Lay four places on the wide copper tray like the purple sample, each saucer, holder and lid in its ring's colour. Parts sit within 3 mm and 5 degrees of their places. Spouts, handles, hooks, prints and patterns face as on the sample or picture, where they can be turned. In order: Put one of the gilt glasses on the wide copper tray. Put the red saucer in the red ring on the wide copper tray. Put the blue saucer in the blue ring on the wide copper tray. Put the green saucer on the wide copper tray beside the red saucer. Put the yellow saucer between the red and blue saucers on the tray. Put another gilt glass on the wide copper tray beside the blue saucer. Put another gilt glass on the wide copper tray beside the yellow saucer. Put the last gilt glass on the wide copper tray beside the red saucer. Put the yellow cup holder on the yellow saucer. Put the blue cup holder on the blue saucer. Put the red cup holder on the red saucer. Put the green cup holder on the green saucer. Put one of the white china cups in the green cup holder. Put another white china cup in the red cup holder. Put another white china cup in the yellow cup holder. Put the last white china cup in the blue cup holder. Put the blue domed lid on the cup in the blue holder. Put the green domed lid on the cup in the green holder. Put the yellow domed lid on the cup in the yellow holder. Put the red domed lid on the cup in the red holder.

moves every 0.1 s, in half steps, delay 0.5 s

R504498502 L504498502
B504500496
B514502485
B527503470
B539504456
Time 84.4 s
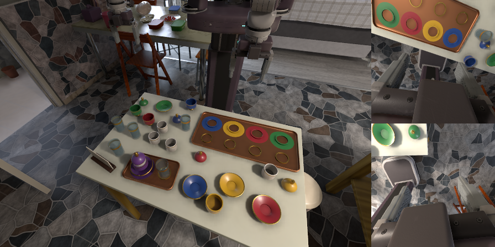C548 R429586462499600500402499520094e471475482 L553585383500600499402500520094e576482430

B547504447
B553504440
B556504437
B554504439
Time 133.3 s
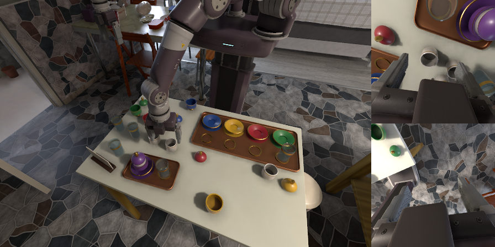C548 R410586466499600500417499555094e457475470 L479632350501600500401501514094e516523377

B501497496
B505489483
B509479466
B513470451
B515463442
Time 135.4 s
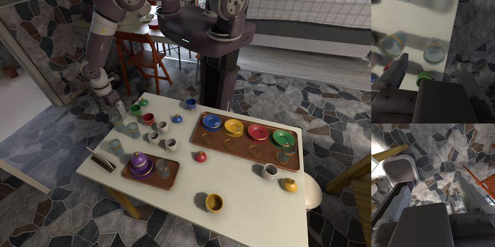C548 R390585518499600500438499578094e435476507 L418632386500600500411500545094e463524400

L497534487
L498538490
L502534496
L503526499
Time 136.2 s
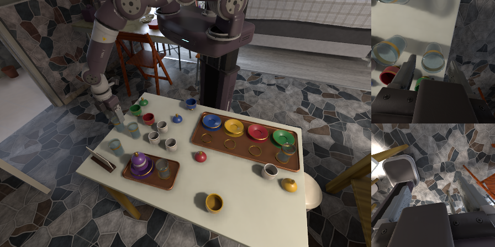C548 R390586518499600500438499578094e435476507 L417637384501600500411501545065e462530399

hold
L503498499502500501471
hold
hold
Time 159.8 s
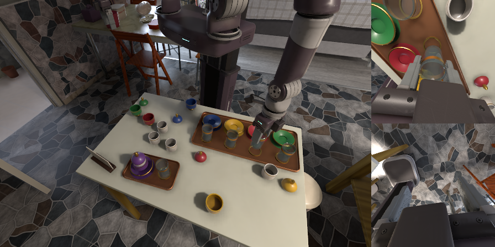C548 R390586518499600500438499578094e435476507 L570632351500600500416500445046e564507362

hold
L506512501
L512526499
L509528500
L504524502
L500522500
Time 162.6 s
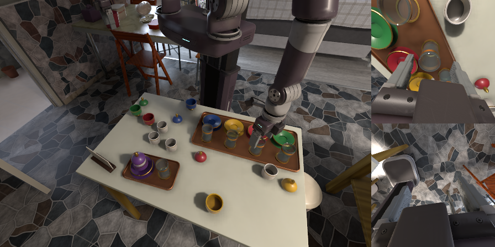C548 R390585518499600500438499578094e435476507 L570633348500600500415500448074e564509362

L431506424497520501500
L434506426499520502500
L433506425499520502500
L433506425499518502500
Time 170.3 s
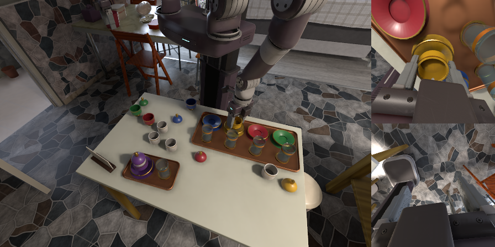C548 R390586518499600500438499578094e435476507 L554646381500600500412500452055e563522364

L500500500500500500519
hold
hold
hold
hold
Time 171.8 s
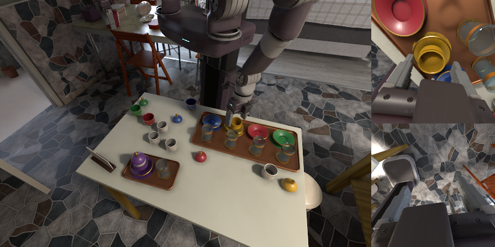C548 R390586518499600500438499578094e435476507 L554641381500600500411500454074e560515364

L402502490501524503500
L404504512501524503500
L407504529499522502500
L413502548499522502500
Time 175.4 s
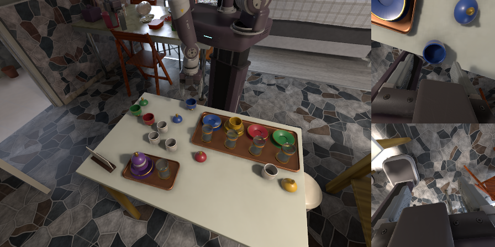C548 R406585513499600500430499571094e452476507 L504634421500600500402500520074e499508420

L498560499
L500552500
L503540499
L503528499
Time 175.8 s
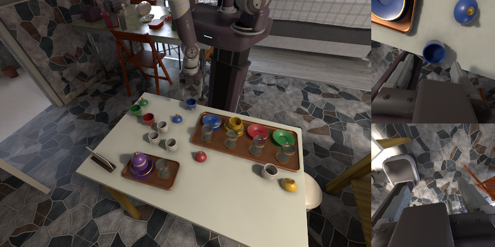C548 R405586513500600500430499572094e452476507 L503634420500600500402500520074e499508420

L503512499
hold
hold
hold
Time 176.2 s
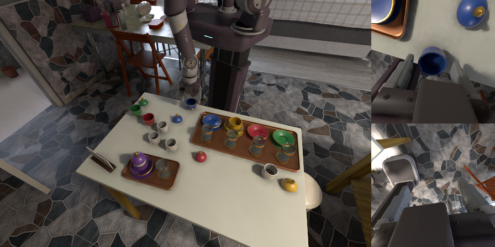C548 R405586513499600500430499572094e452476507 L502647420501600500402501520074e495520419

hold
L504498502
hold
hold
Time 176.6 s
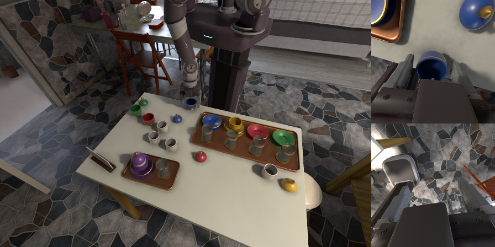C548 R405586513499600500430499572094e452476507 L503650420500600500402500520074e495524418

hold
L503500499502500501472
hold
hold
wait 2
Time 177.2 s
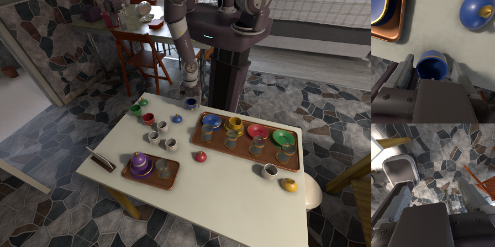C548 R405586513499600500430499572094e452476507 L503650420500600500402500520074e495524419

hold
L504476500
L506450496
L512428486
L523414473
L541424456
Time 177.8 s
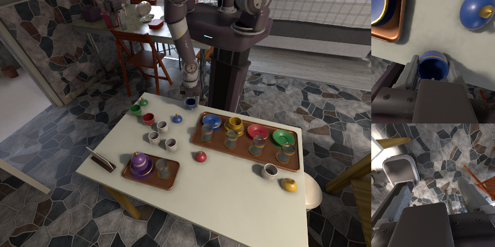C548 R405586513499600500430499572094e452476507 L503650420500600501402500520055e495524418

L557444437
L566470424
L570494419
L567516422
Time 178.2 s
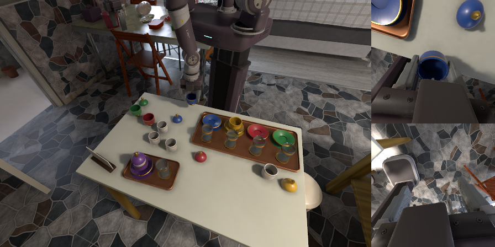C548 R405586513499600500430499572094e452476507 L504638418500600501402499520055e498514417

L559530433
L542538454
L523540478
L509524491
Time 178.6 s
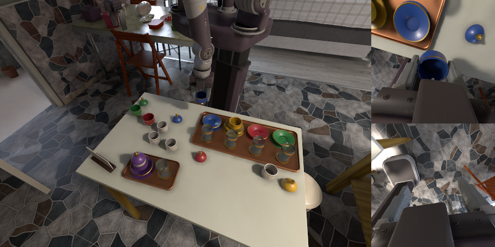C548 R405586513499600500430499572094e452476507 L517628403499600501402499520055e510502402

L503506499
L502500501
hold
L503502499
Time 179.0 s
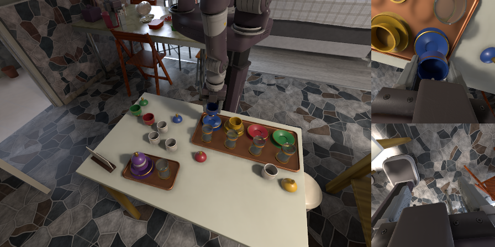C548 R406586513499600500430499572094e452476507 L528635391500600501402500520055e522508385

L504518500
L504534500
L503536499
L503530499
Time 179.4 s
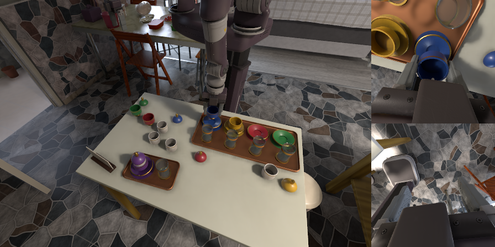C548 R405586513499600500430499572094e452476507 L528638390500600500402500520055e522512383

L502520501
L502510501
L503504499
hold
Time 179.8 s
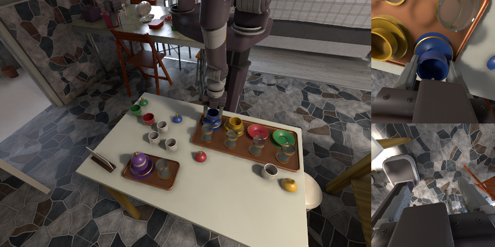C548 R405586513499600500430499572094e452476507 L528643390501600500402500520055e522516382

hold
hold
hold
L502500501500500500519
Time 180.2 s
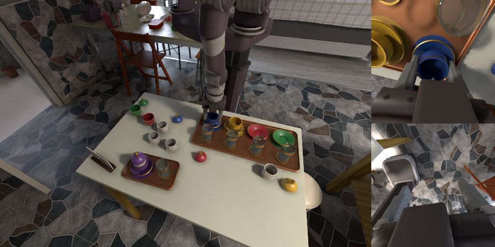C548 R405586513499600500430499572094e452476507 L528647390500600500402500520055e521521381

hold
hold
hold
hold
hold
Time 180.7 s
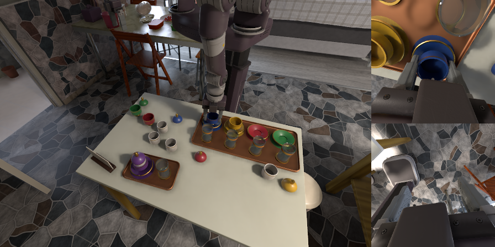C548 R405586513499600500430499572094e452476507 L528647390500600500402500520056e521521381

L502478501
L499454502
L479438501499508502500
L456436502500516500500
L428450504500520500500
L408472505502522501500
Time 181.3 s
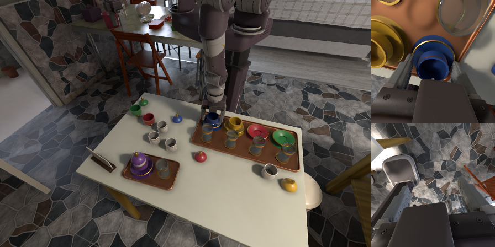C548 R405586513499600500430499572094e452476507 L528647390501600500402500520074e521522381

L397486504502524501500
L398496502500524500500
L400500503500522500500
L401502505500522500500
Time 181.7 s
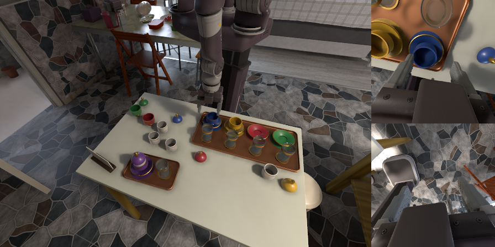C548 R406586513499600500430499572094e452476507 L521634390500600499404500527074e519509386

L398502506501522503500
L396502505501522503500
L396502505502524501500
L398504506502524501500
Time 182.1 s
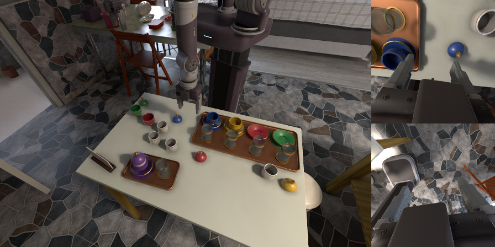C548 R405586513499600500430499572094e452476507 L501631391500600500409500542074e509505397

L401506505501522503500
L410510505501520503500
L431514503501516503500
L456518502499510502500
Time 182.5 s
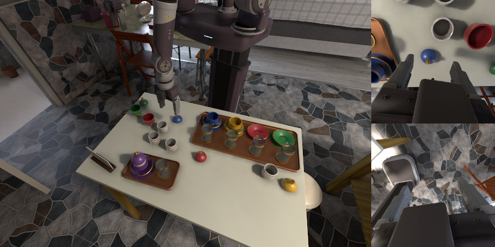C548 R405586513499600500430499572094e452476507 L476632393501600500419501558074e499509403

L479512501499506502500
hold
L502498501
hold
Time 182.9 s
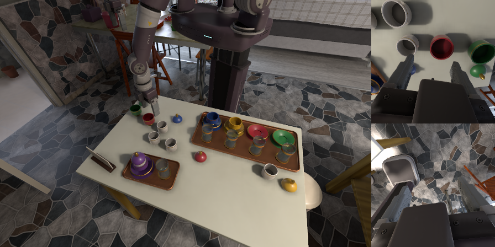C548 R405586513499600500430499572094e452476507 L455634394501600500429500570074e492518407

L502502501
L504524500
L505544498
L504548497
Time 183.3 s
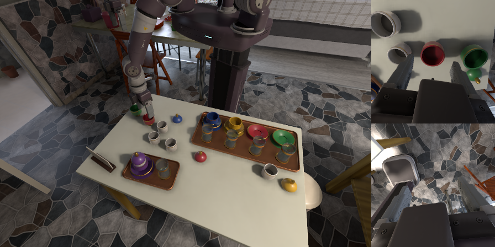C548 R405586513499600500430499572094e452476507 L451636394501600500431500573074e490523408

L503542499
L504532502
L504522502
L502510501
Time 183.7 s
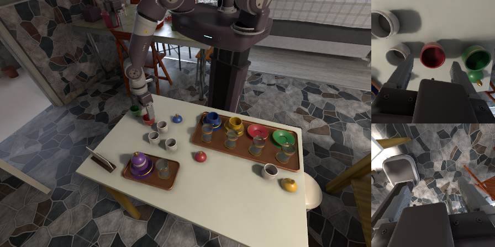C548 R405586513499600500430499572094e452476507 L451640394501600500431500573074e489525408

hold
L503498499
hold
L503498499500500500472
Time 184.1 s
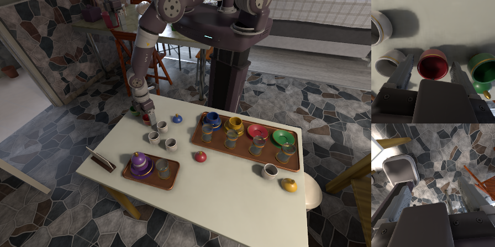C548 R405586513499600500430499572094e452476507 L451649394501600500431500573074e489534407

hold
hold
hold
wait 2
L504478500499496502500
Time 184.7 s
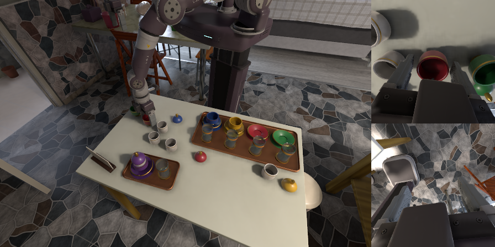C548 R405586513499600500430499572094e452476507 L451650394501600500431500573073e489536407

L507454499499490502500
L521430498500484500500
L541418494501476498500
L564426490501472498500
L586442486501472498500
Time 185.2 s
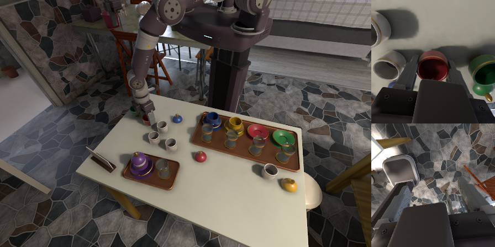C548 R405586513499600500430499572094e452476507 L451649394501600500431500572055e488536407

L600462484501472498500
L605478484501470498500
L607488483501470498500
L607494483501470498500
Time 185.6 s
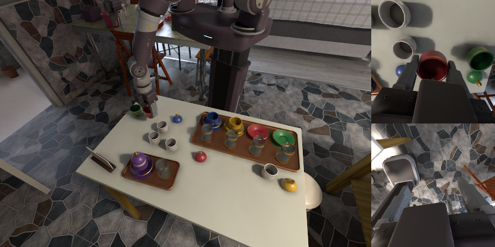C548 R405586513499600500430499572094e452476507 L457634393499600500421500562055e491521407

L607496483498470499500
L609496484498470499500
L609496484501472498500
L607494483501472498500
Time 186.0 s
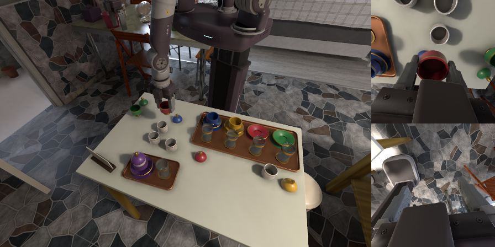C548 R405586513499600500430499572094e452476507 L476628390499600500411499546055e501507402

L609494484500470500500
L608496486500470500500
L607498485500472500500
L605498484501472498500
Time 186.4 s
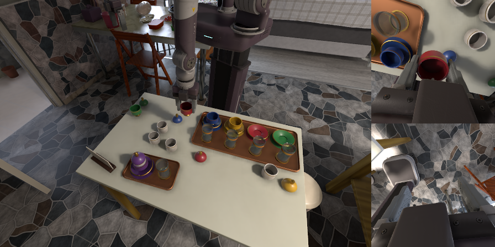C548 R405586513499600500430499572094e452476507 L501627385499600500403499522055e511502395

L605496484501470498500
L606496487500470500500
L605496484498470499500
L605498484499470497500
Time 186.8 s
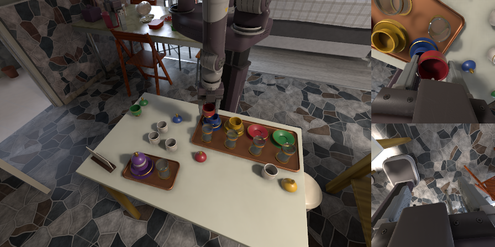C548 R405586513499600500430499572094e452476507 L522626382499600500400499503055e525499386

L606504482499470497500
L601514482499472497500
L590530486501472498500
L578546488501472498500
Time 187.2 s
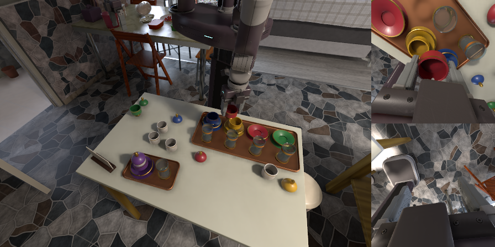C548 R405586513499600500430499572094e452476507 L545625378499600500402499481055e545499378

L549548491499480497500
L523542494499486497500
L508524497498492499500
L502508501
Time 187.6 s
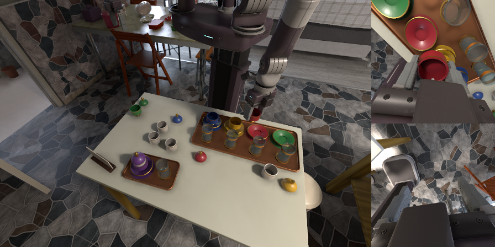C548 R406586513499600500430499572094e452476507 L570628374499600500409499458055e568500375

L501500503500500500500
hold
hold
L500518500
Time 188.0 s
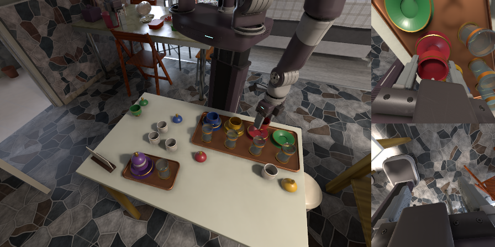C548 R406585513499600500430499572094e452476507 L579637372500600500416500446055e579510373

L500536500
L500538500
L502530501
L502520501
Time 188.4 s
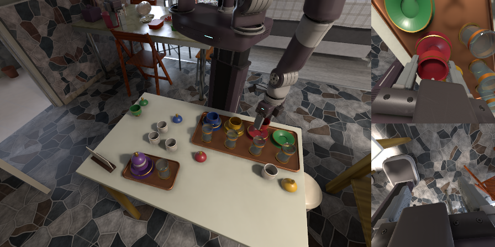C548 R406586513499600500430499572094e452476507 L580638373500600500416500445055e580511373

L502510501
hold
L499500502
hold
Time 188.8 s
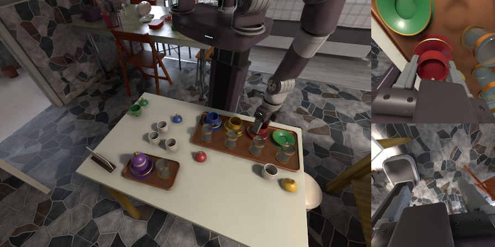C548 R406586513499600500430499572094e452476507 L579645372500600500416500445055e580517371

hold
L500500500500500500519
hold
hold
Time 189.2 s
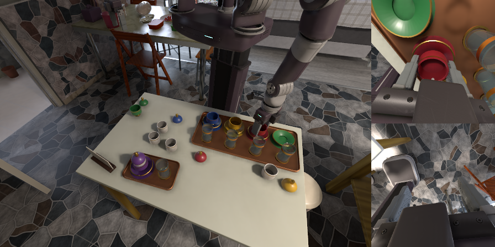C548 R406586513499600500430499572094e452476507 L580647372500600500416500445055e580520370

hold
hold
hold
L502478501
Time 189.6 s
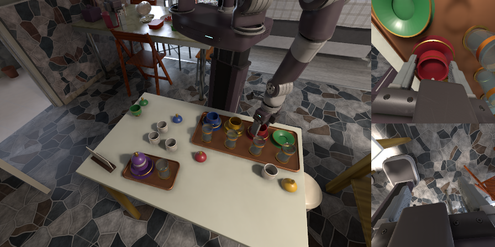C548 R406586513499600500430499572094e452476507 L579647372500600500416500445074e580520370

L496454503500502500500
L473444509500512500500
L444446516500522500500
L419464522500530500500
L404482525502534501500
L398494529502534501500
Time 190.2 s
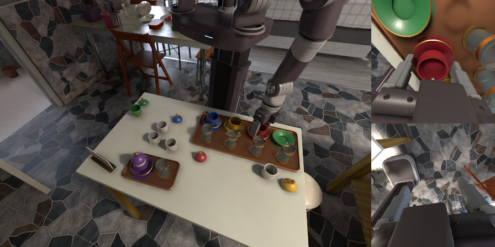C548 R406586513499600500430499572094e452476507 L580645372500600500416500445074e580519370

L399498527499532502500
L399498527499532502500
L400498530501534503500
L398498529501534503500
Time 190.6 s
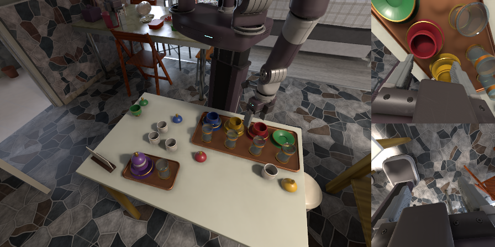C548 R406586513499600500430499572094e452476507 L568635375501600500409500458074e568508372

L399498527501534503500
L399498527501534503500
L399498527501534503500
L399498527501534503500
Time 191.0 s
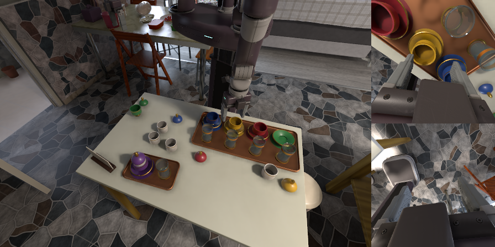C548 R405586513499600500430499572094e452476507 L546634381501600500402501481074e543508375

L398498524501534503500
L399498522502532501500
L400498525502532501500
L399498527499534502500
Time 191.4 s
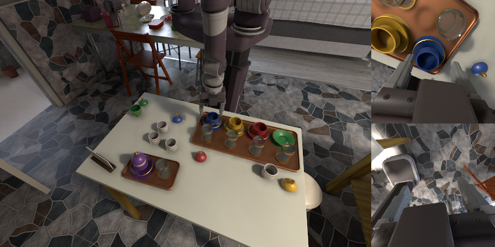C548 R405586513499600500430499572094e452476507 L522634387501600499400501507074e521507386

L396498528501534503500
L396498528501534503500
L398498529502534501500
L397498526502534501500
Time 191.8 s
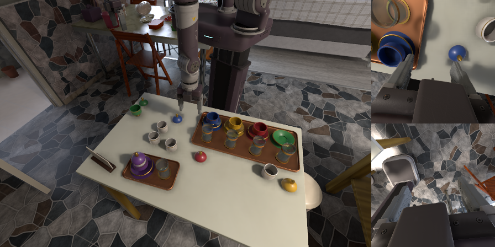C548 R405586513499600500430499572094e452476507 L503633392500600500404500528074e508507398

L397498526501534503500
L396498528501532503500
L396498528501532503500
L401502526501532503500
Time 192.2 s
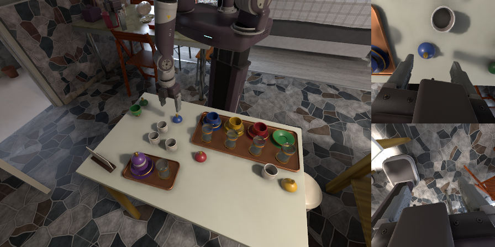C548 R405586513499600500430499572094e452476507 L480633398501600500414500551074e498510407

L407506524501530503500
L433514517501524503500
L458518512501518503500
L481512506
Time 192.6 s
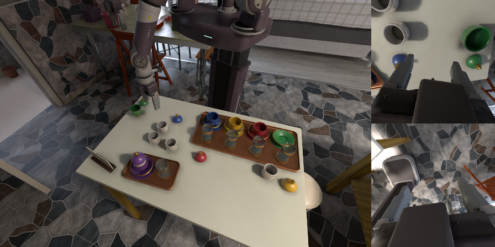C548 R405586513499600500430499572094e452476507 L454633404501600500432501573074e490517414

L496504503
hold
L504498502500500500500
L503498499
